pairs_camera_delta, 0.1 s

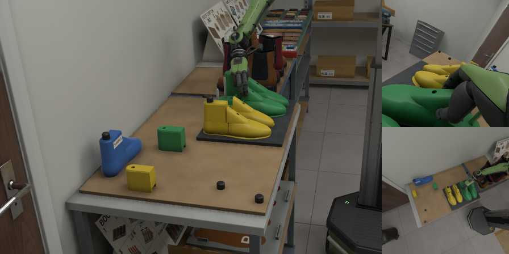R 209 -134 1836, 17 98 14, -28 18 -94, 34, tips 15 22 124, 23 71 125, 6 71 125, -10 43 56. Base. Camera 746, -7 -91 -41

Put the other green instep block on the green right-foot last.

position x=+0 y=+2 z=+1 rotation rx=+0.1 ry=+0.5 rz=+0.8 grip=-15 thumb thumb_x=+3 thumb_y=+30 thumb_z=-10 index index_x=-2 index_y=-16 index_z=-4 middle middle_x=+0 middle_y=-15 middle_z=-6 ring ring_x=+0 ring_y=+0 ring_z=+0 | base forward=+0 left=+0 turn_left=+0.0
